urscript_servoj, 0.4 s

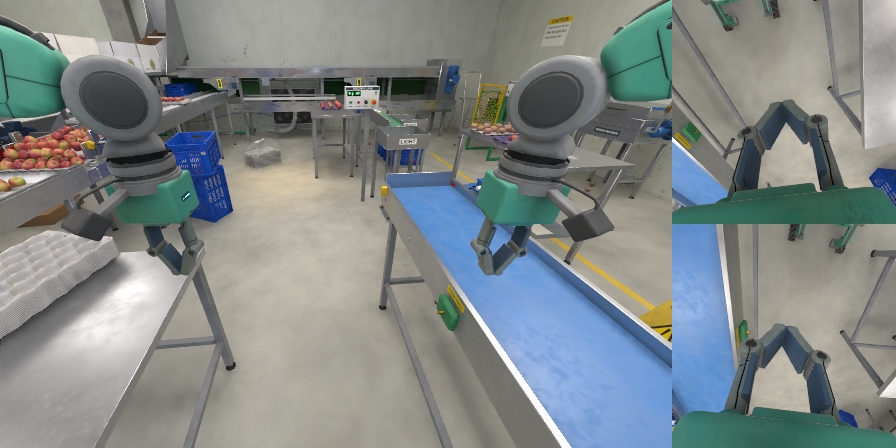R joints 156 22 30 115 -36 -58 43, 427 -221 1184, 0 0 -100, 1 100 0, 0. L joints 144 35 48 114 -52 -71 57, 426 218 1184, 0 0 -100, 1 100 0, 0. Torso joints 403. Base. Head 0 31. Camera 136 0 1430, 86 0 -52, 0 -100 0
servoj([2.7206, 0.3848, 0.5210, 2.0004, -0.6280, -1.0159, 0.7471]) # right
rq_move(255) # right
servoj([2.5048, 0.6088, 0.8461, 1.9976, -0.9151, -1.2425, 0.9905]) # left
rq_move(255) # left
set_torso([0.403])
set_base([0.000, 0.000, 0.0000])
set_head([0.0009, 0.5396])

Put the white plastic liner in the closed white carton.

servoj([2.7243, 0.3848, 0.5214, 2.0045, -0.6280, -1.0146, 0.7495]) # right
servoj([2.5080, 0.6112, 0.8459, 2.0024, -0.9158, -1.2418, 0.9927]) # left
set_base([0.019, -0.003, 0.0000])
